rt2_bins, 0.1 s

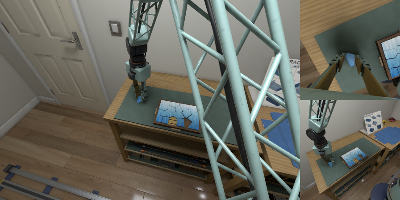R 646 446 45, 0 0 -100, -50 -86 0, 45. Camera 57 230 674, 66 17 -73, 25 -97 0

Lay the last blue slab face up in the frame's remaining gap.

0 127 125 137 128 128 128 198
